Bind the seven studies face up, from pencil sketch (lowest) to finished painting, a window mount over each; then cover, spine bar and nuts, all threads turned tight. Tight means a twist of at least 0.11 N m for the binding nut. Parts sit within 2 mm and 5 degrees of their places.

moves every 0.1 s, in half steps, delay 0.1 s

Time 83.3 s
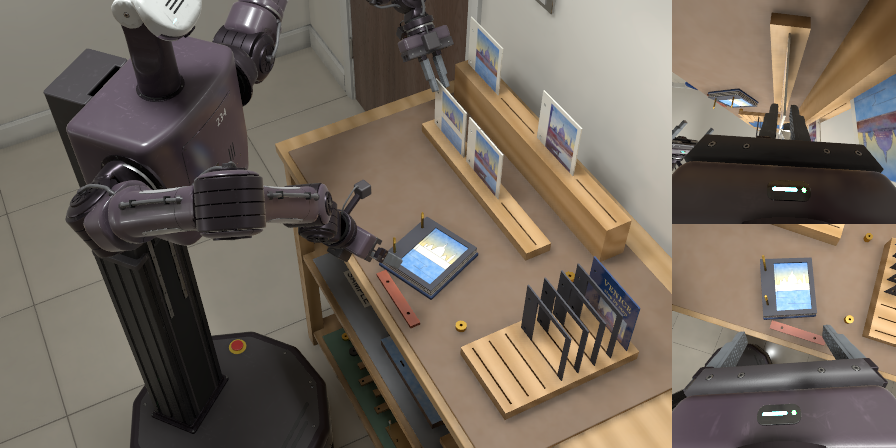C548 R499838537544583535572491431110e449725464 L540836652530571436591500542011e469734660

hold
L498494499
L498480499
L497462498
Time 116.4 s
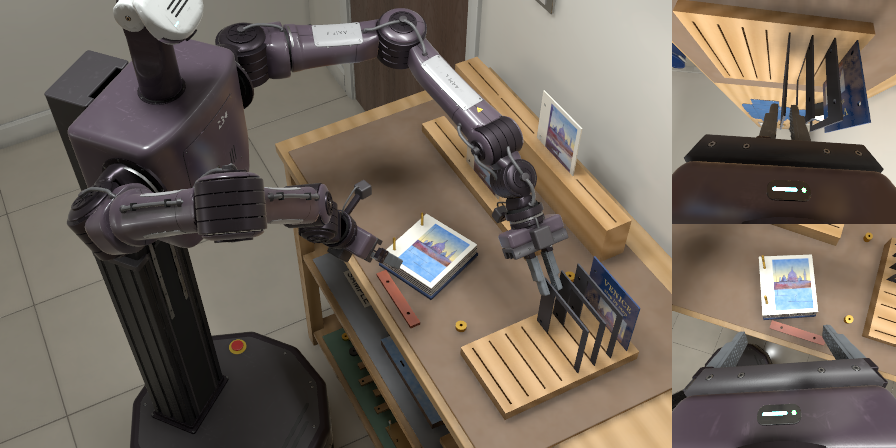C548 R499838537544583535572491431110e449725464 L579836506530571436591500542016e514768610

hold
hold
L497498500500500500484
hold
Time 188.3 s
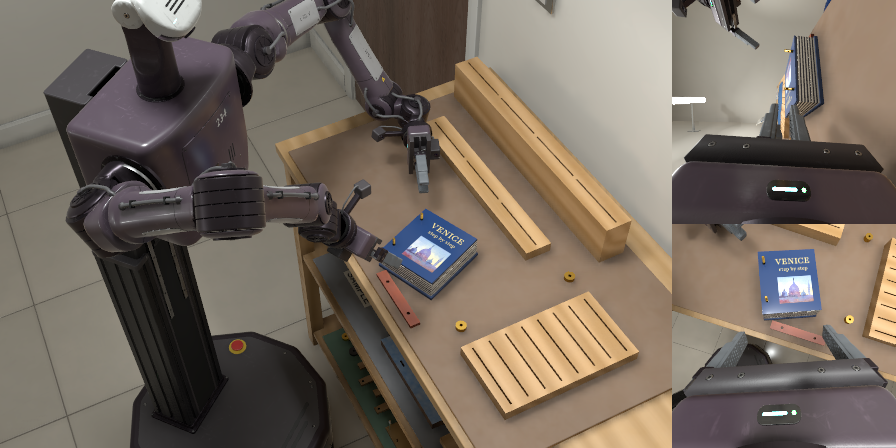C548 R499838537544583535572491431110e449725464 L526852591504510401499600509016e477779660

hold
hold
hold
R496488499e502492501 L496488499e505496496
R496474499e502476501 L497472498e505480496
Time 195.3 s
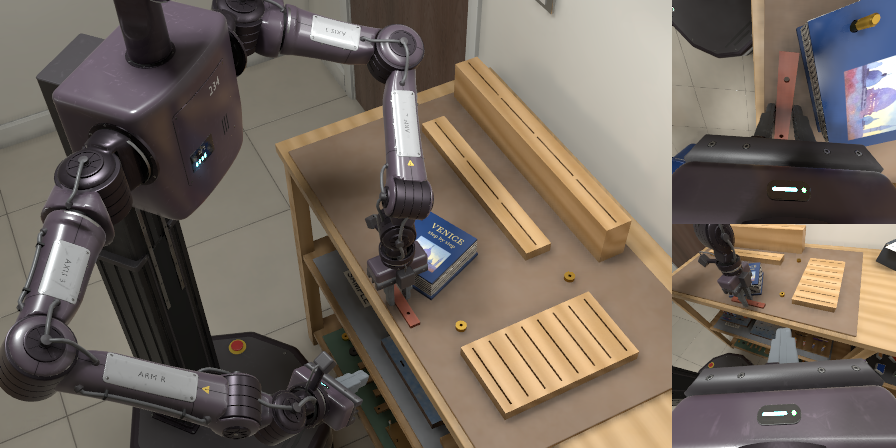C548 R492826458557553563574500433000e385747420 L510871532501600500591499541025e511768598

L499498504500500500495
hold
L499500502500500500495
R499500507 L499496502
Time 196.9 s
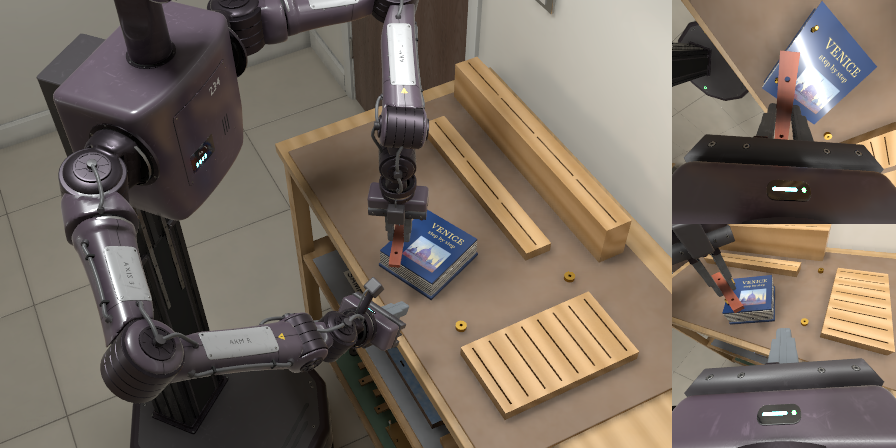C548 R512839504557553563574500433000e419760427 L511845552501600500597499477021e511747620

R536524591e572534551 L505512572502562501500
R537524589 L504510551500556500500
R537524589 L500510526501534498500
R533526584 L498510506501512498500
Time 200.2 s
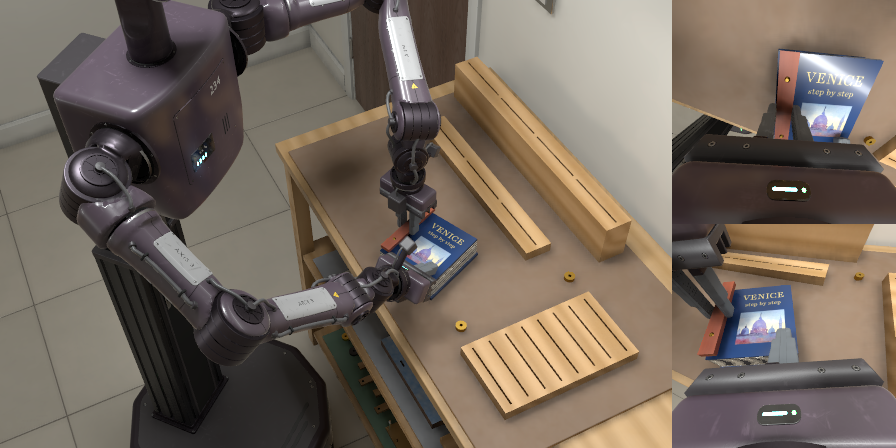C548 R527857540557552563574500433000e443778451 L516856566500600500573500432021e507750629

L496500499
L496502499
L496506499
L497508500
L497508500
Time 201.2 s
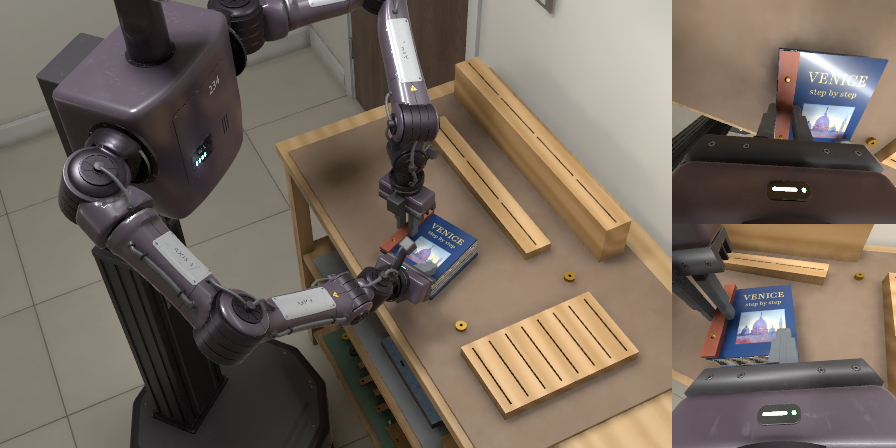C548 R527857540557552563574500433000e443778451 L516857566501600500573500432021e507750629

L500494500
L500494497
hold
L498498496
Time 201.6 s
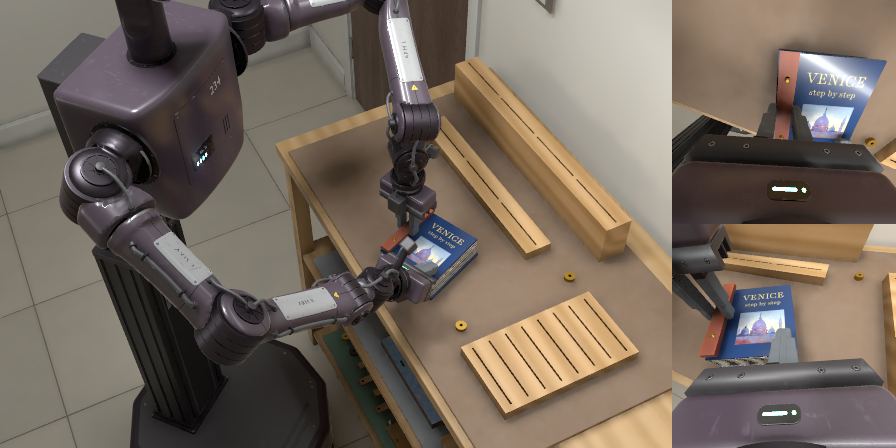C548 R527857540557552563574500433000e443778451 L516857566500600500573500432021e507750629

hold
hold
L496498502
L494498505
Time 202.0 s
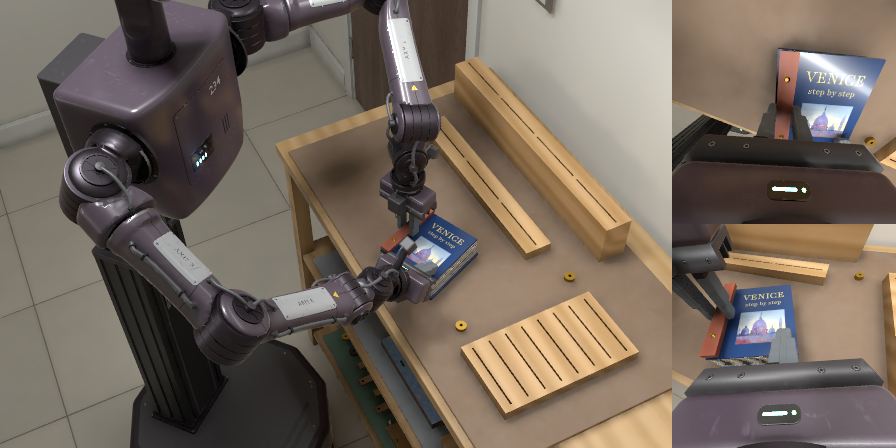C548 R527857540557552563574500433000e443778451 L516857565500600500573500432021e508750628

hold
hold
hold
L497498500
L500498500
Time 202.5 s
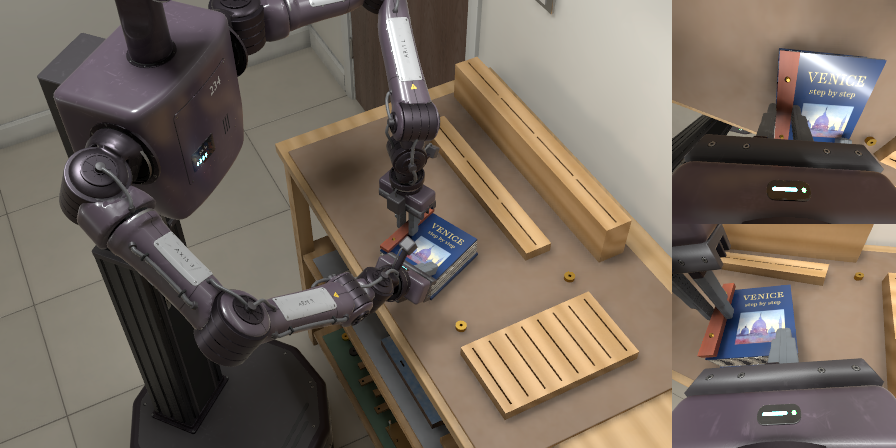C548 R527857540557552563574500433000e443778451 L516857566501600500573500432021e507750629

L500498503
hold
hold
L497500498
L494500495
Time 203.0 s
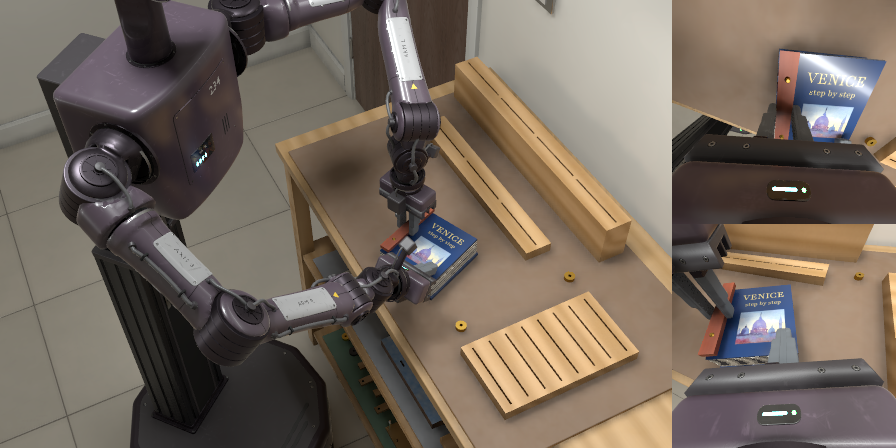C548 R527857540557552563574500433000e443778451 L516857566500600500573500432021e507750629

hold
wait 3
L497498500
L499498502
hold
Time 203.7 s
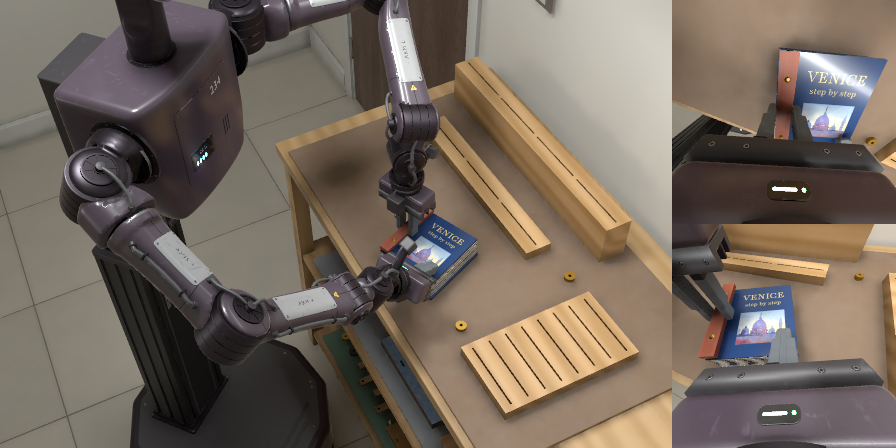C548 R527857540557552563574500433000e443778451 L516857566500600500573500432021e507750629

hold
L500502500
L500504500
L498506499
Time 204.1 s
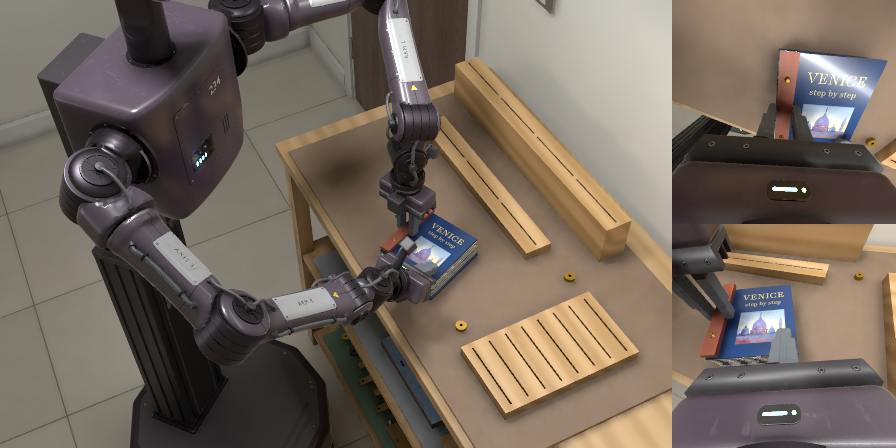C548 R527857540557552563574500433000e443778451 L516857566500600500573500432021e507750629

L496506499
L496504499
hold
hold
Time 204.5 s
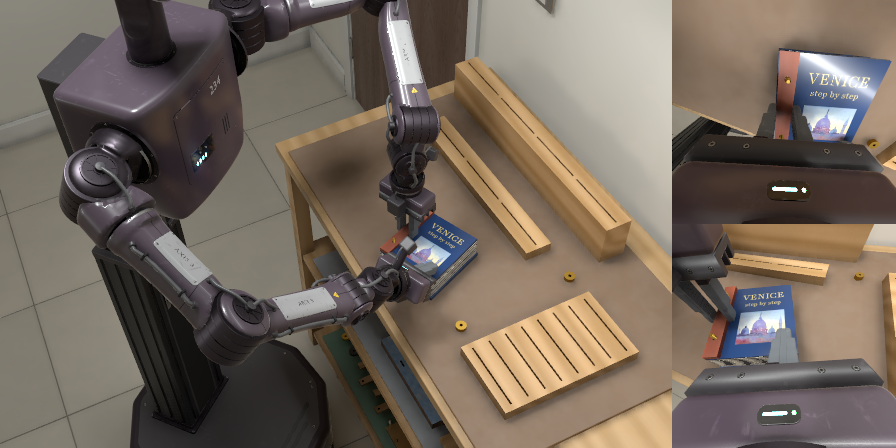C548 R527857540557552563574500433000e443778451 L516859566500600500573500432021e507751629

L497498500500500500515
hold
hold
hold
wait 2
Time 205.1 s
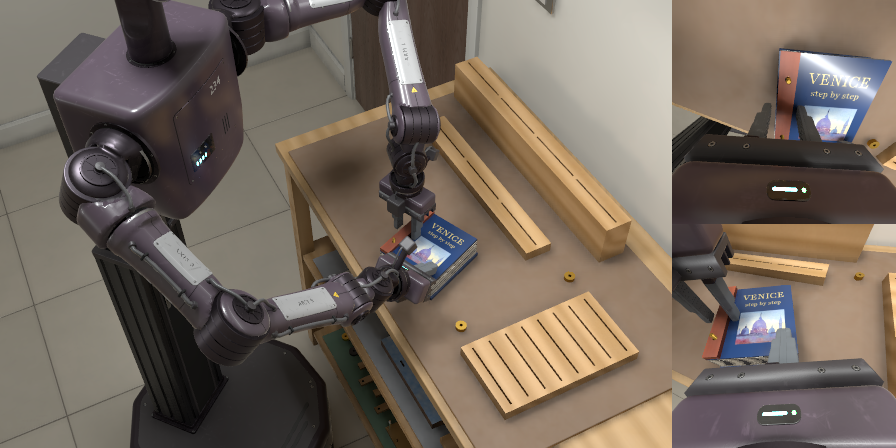C548 R527857540557552563574500433000e443778451 L516859566500600500573500432036e507751629

L498494499
L498474499
L498452499
L498446499
L502454497501502498500
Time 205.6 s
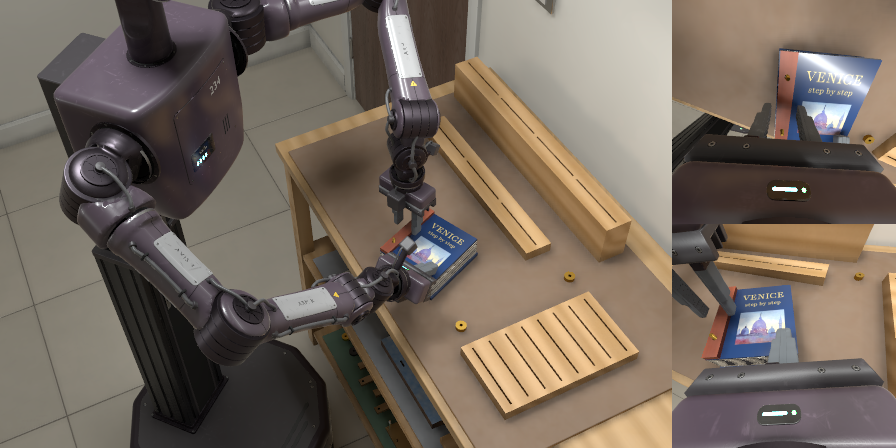C548 R527857540557552563574500433000e443778451 L516853566500600500573500432036e507749630

L534470489500512490500
L567488479499524482500
L587504469501530476500e519494466
Re500502503 L596516468504530472500e519498456
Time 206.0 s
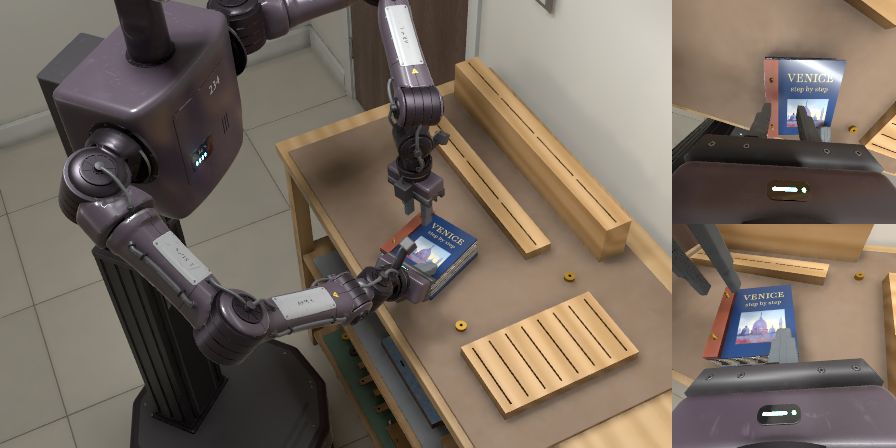C548 R527857540557552563574500433000e443778451 L524847564508600499566495425036e507746630

L597518469502530471500e518504458
Re503500502 L597518469502528471500e513506460
L597514469505528471500
L597516469508528471500
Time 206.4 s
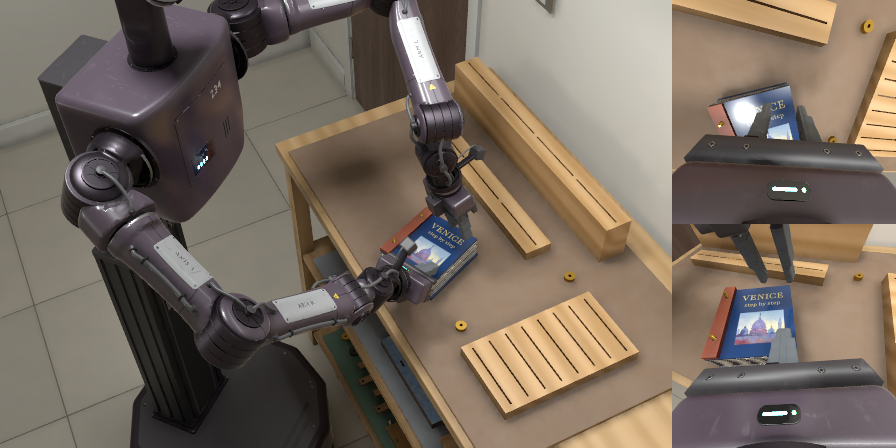C548 R527857539558552563574500433000e443778450 L546851557527596498546485412036e511747621

L596520468509528469500
L599516468509528469500
L597516469510526470500e509516439
L596516468513526470500e507522432
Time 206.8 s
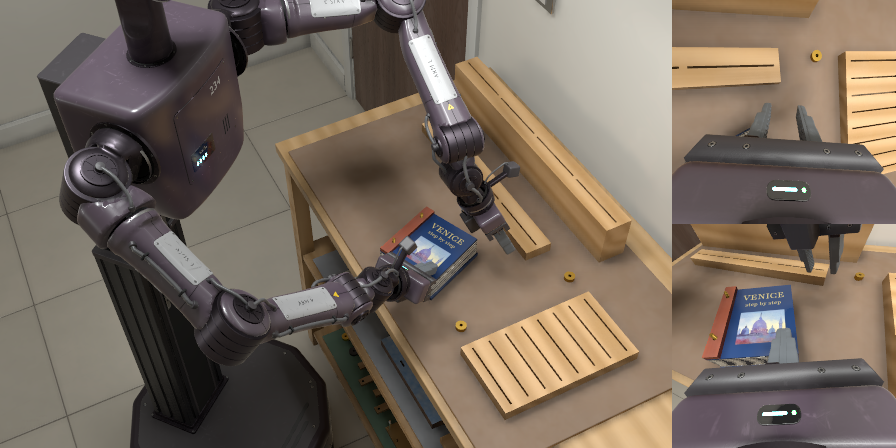C548 R527857540557552563574500433000e443777451 L568854550547588496523483404036e513750611

L596514468513526470500e501542440
L592516470515524471500e497550439
L577512476517522475500e493548444
L559508480516522479500e491542453
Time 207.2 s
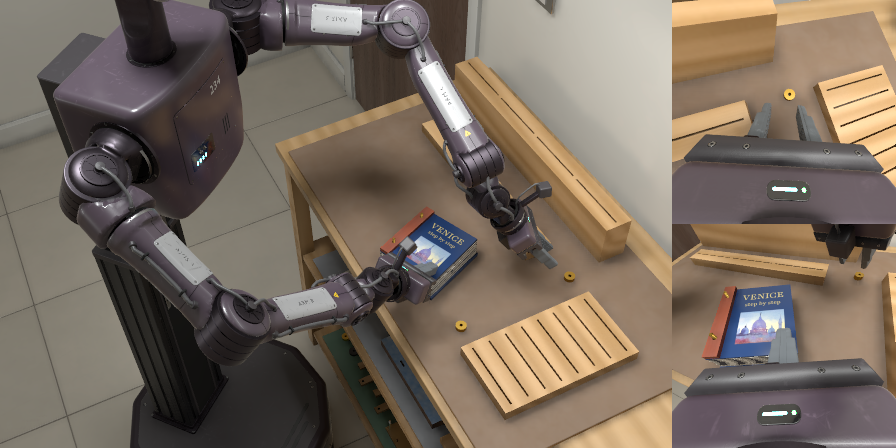C548 R527857540558552563574500433000e443777451 L589858543564577494501492400036e514756598

L531504489510514487500e492526471
hold
hold
hold
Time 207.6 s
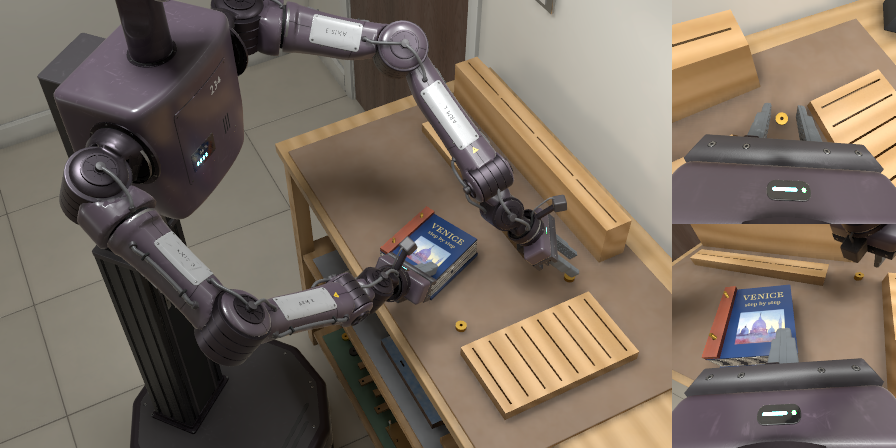C548 R527857539557552563574500433000e443777451 L598860540570571493490500400036e513761593

hold
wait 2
L496500502
hold
hold
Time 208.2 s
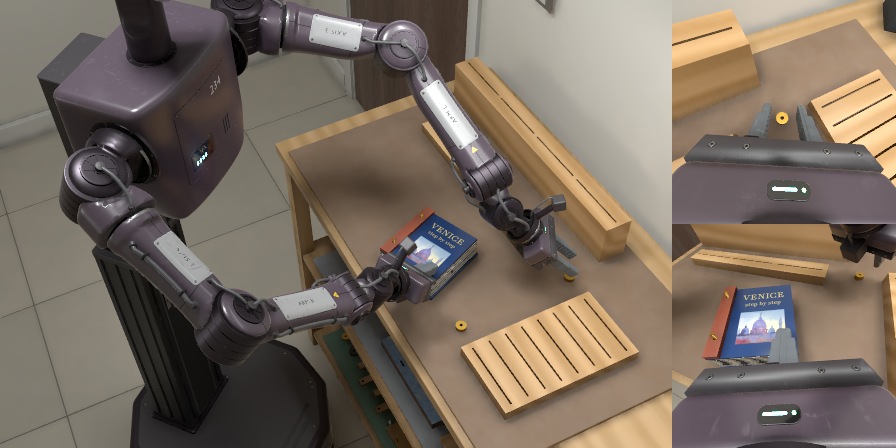C548 R527857540557552563574500433000e443777451 L598860540570571493490500400036e513761593

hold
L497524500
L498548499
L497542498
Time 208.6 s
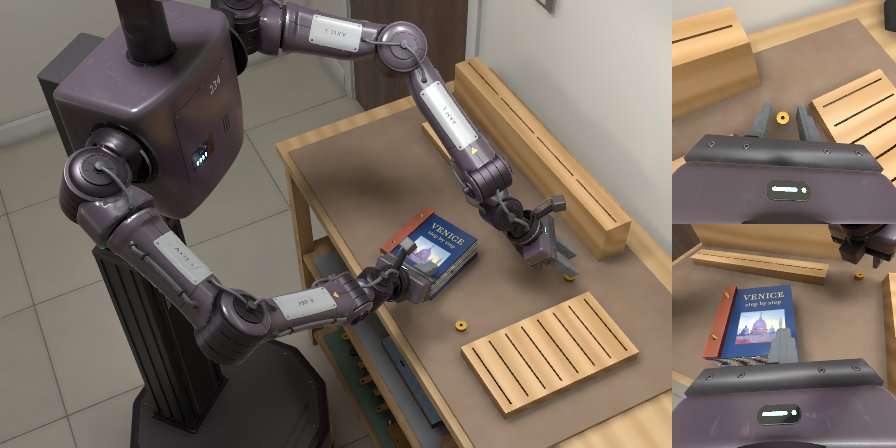C548 R527857540557552563574500433000e443777451 L598862541570571493490500400036e512763592

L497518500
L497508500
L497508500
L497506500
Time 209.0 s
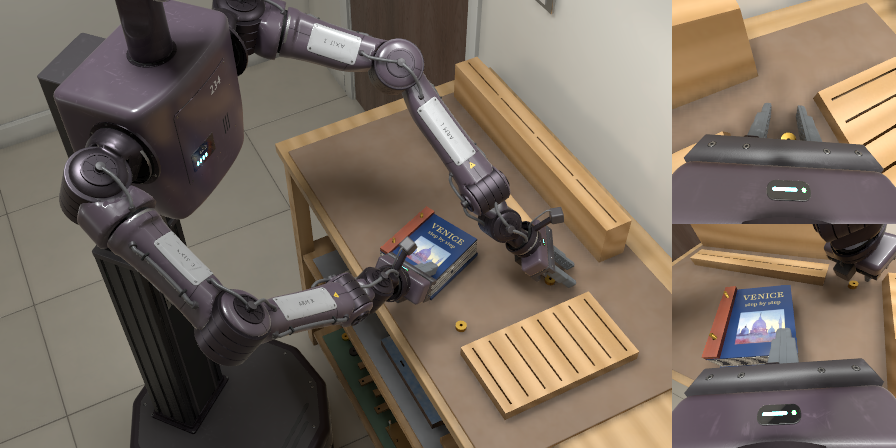C548 R527857540557552563574500433000e443777451 L598869540570571493490500400036e510768589

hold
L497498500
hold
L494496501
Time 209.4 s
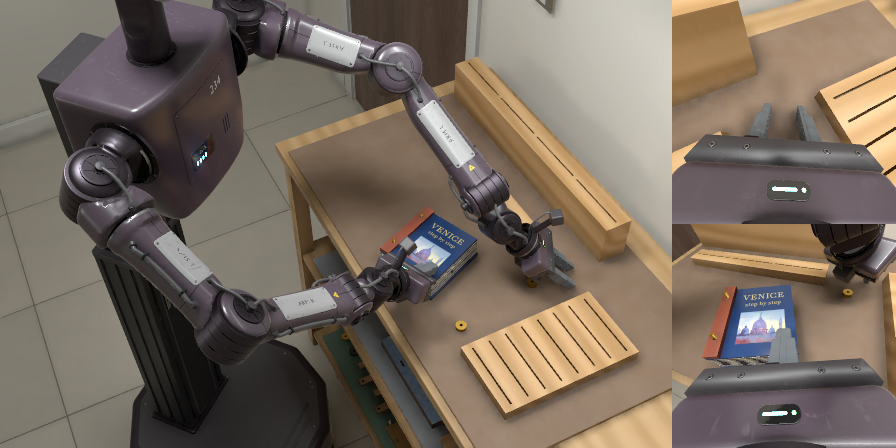C548 R527857540557552563574500433000e443777451 L598870540570571493490500400036e510769588

L486492499501500508500
L474486498501502518500
L465482496503508525500
L461480495507514531500
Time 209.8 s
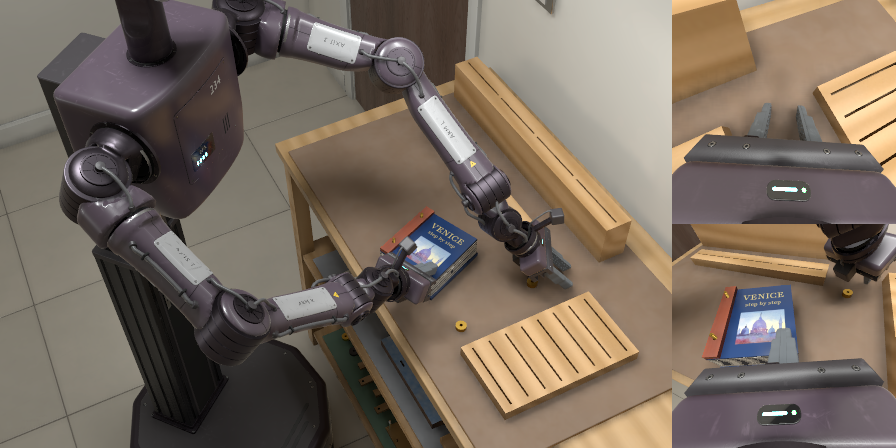C548 R527857540557552563574500433000e443777451 L595869540565575493490500401036e511767589

L456480494508516532500
L456480494508516532500
L455480493508516532500
L456478494507516531500
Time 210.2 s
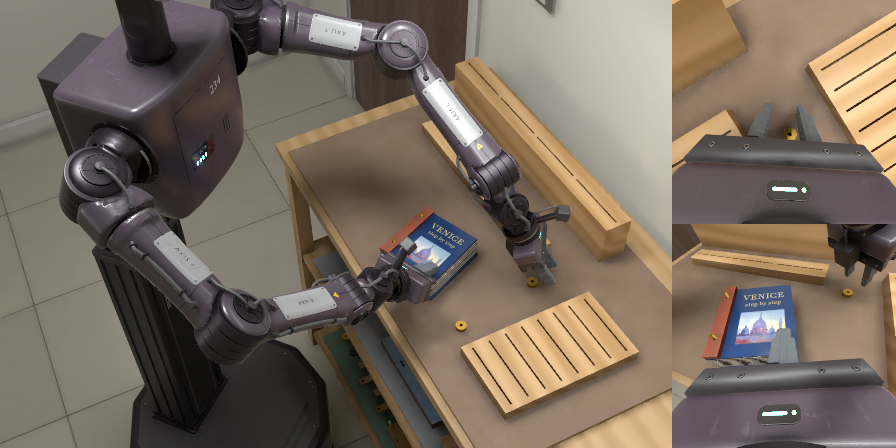C548 R527857540557552563574500433000e443777451 L586865539545589491478501402036e513760591

L462480496505516526500
L471486498505516519500
L483492499503510510500
L493496499
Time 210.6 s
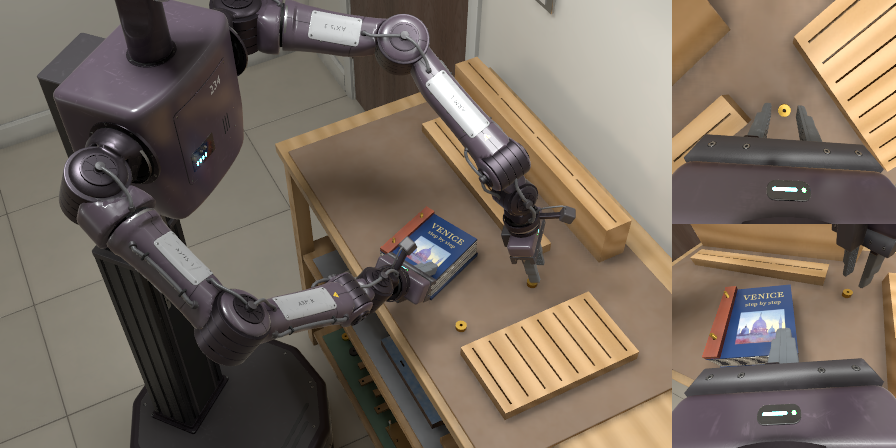C548 R527857540557552563574500433000e443777451 L579861538526596491466500406036e513756589

hold
hold
L497526500
L497550500
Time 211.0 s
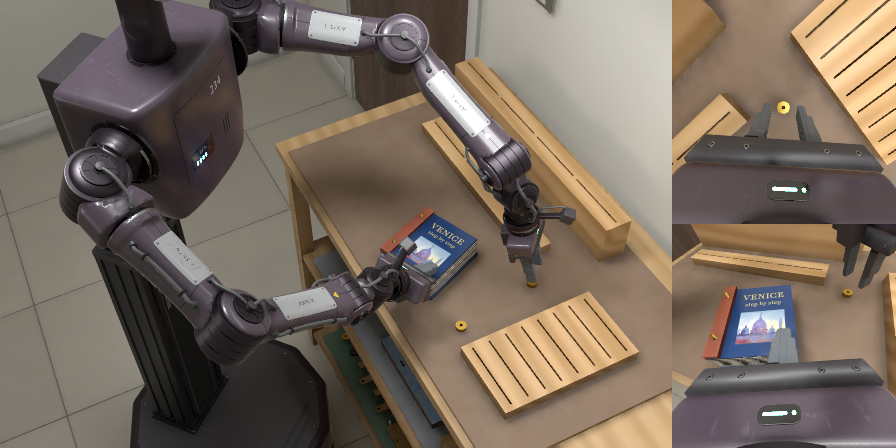C548 R527857540557552563574500433000e443777451 L578861537525596491465500406036e514755589

L496542499
L498518499500500500500
L499510502
L496510502
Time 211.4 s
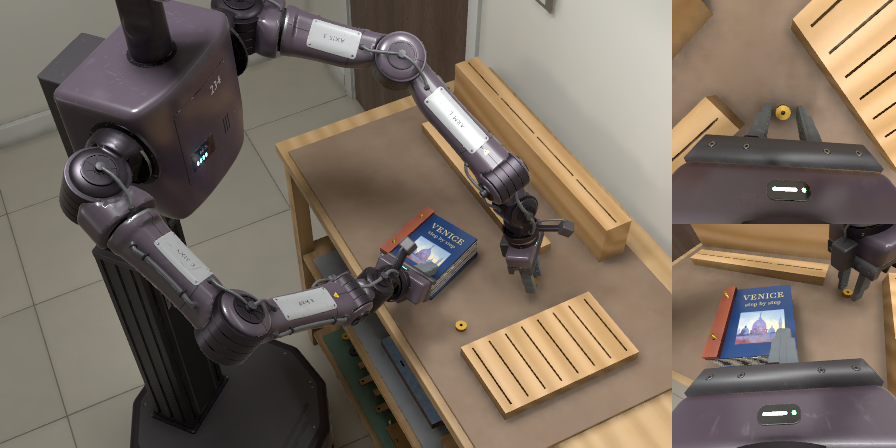C548 R527857540557552563574500433000e443777451 L579870537524597491465500406036e512762585

hold
hold
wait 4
L498496503
hold
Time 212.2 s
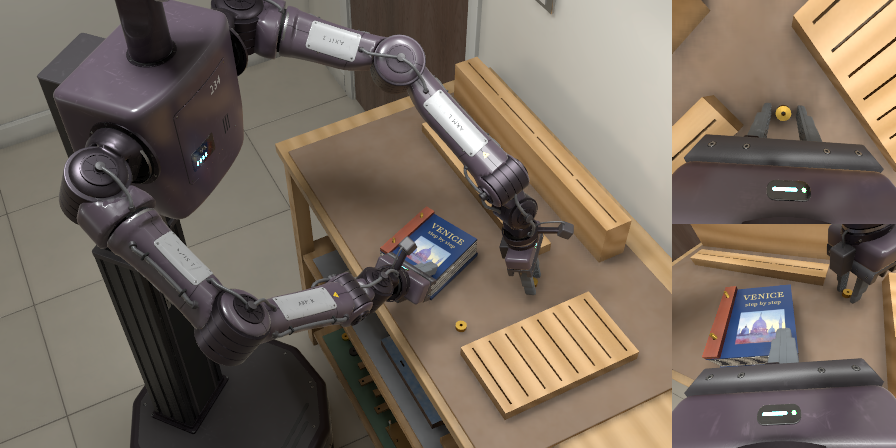C548 R527857540557552563574500433000e443777451 L578871537524597491465500406036e511763584

hold
hold
L496498499500500500495
hold
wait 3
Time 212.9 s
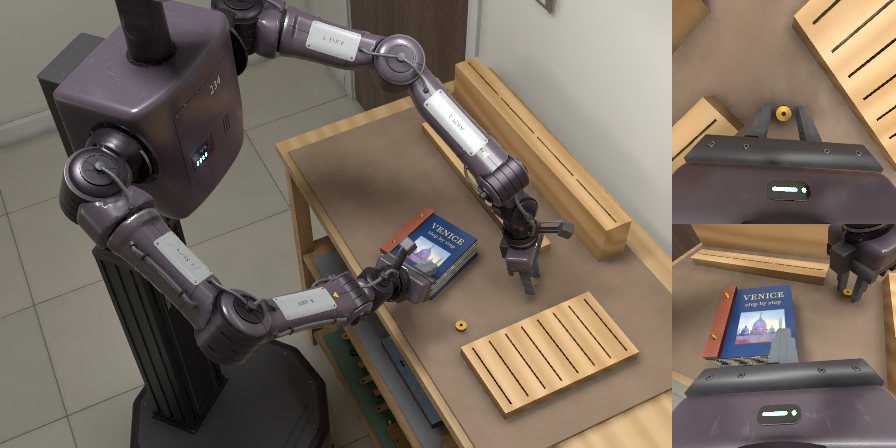C548 R527857540557552563574500433000e443777451 L578871537524597491465500406036e511763584

L496498502500500500495
hold
L496498502500500500495
hold
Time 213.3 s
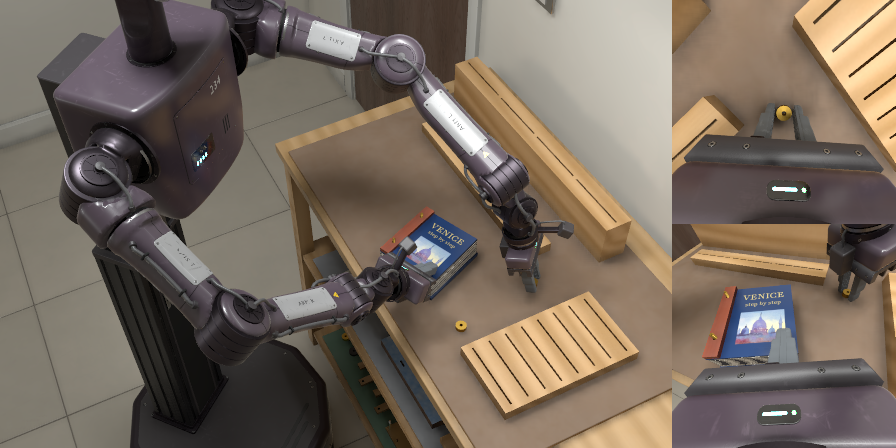C548 R527857540557552563574500433000e443777451 L578871538524597491465500406026e511763584

L497498500500500500495
hold
hold
L496486502
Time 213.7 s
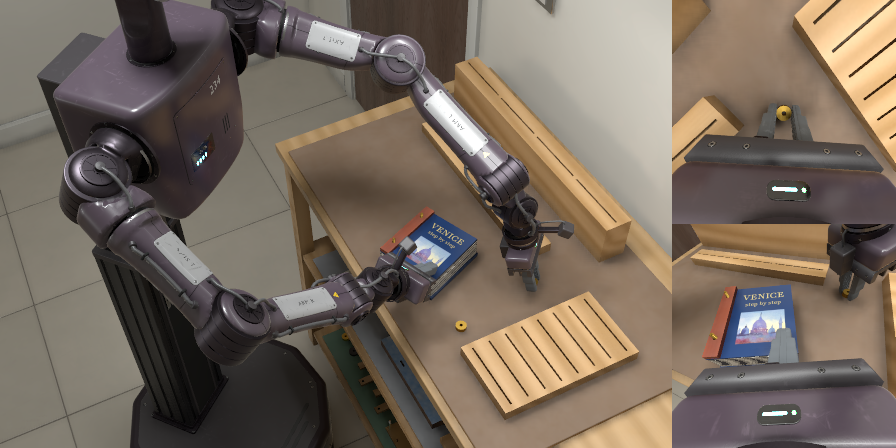C548 R527857540557552563574500433000e443777451 L578871537524597491465500406020e511763584

L496468502
L492444504
L481422511500504500500e517440541
L459426527
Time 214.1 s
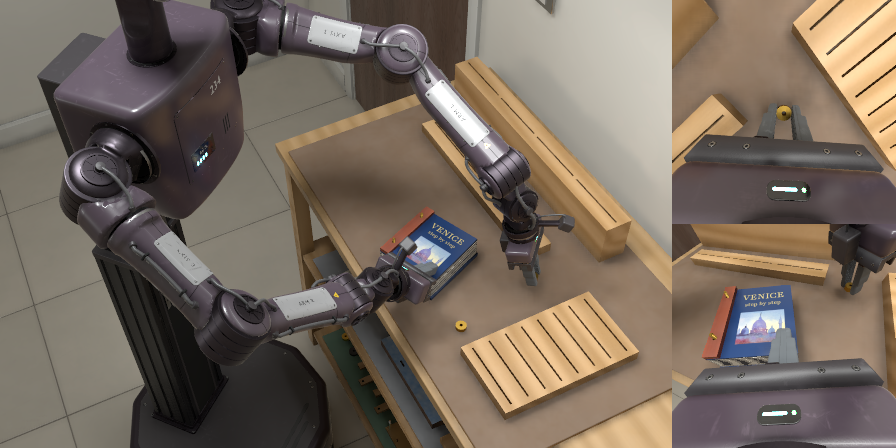C548 R527857540557552563574500433000e443777451 L578864538524597491465500406020e513758588

L432456546502504501500
L415478558502506501500
L411486560500506500500
L409488558500504500500
